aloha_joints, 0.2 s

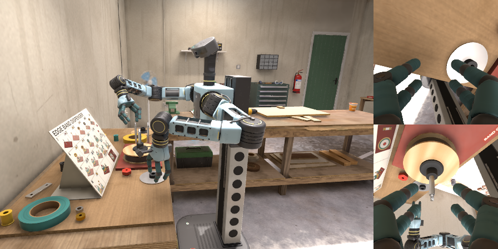R joints 86 16 -69 72 -67 97 24, 463 24 1038, -35 43 -83, -80 -60 3, 50, tips 19 -33 131, 19 33 131, -19 33 131, -19 -33 131. L joints 118 109 -117 126 -88 86 -47, 338 390 908, 9 -20 -98, 39 -90 22, 44, tips 18 30 131, 19 -30 131, -19 -30 131, -19 30 131. Torso joints 655. Base. Camera 336 1197 1322, -13 -96 -26, -99 13 2
[2.054, 1.894, -2.036, 2.196, -1.536, 1.505, -0.826, 0.40, 0.018, 0.030, 0.131, 0.019, -0.030, 0.131, -0.019, -0.030, 0.131, -0.019, 0.030, 0.131, 1.499, 0.284, -1.196, 1.249, -1.178, 1.699, 0.421, 0.44, 0.019, -0.033, 0.131, 0.019, 0.033, 0.131, -0.019, 0.033, 0.131, -0.019, -0.033, 0.131, 0.655, 0.000, 0.000, 0.000]

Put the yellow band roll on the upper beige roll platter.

[2.054, 1.894, -2.036, 2.197, -1.536, 1.506, -0.826, 0.39, 0.018, 0.030, 0.131, 0.019, -0.030, 0.131, -0.019, -0.031, 0.131, -0.019, 0.030, 0.131, 1.568, 0.365, -1.227, 1.242, -1.216, 1.817, 0.403, 0.45, 0.019, -0.033, 0.131, 0.019, 0.033, 0.131, -0.019, 0.033, 0.131, -0.019, -0.033, 0.131, 0.654, 0.000, 0.000, 0.000]
